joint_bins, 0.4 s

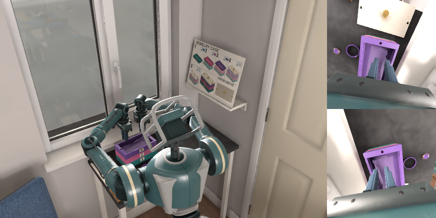R joints 99 10 -88 58 -83 97 127, 565 -51 170, -1 1 -100, -98 -21 1, 18. L joints 95 16 -82 70 91 -101 -24, 540 71 170, 0 1 -100, 98 20 0, 18. Torso joints 257. Base. Camera -859 457 1240, 78 -36 -52, -43 -90 -2

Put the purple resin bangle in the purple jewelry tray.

128 138 129 140 128 129 128 49 127 132 130 143 129 126 169 78 128 128 128 128
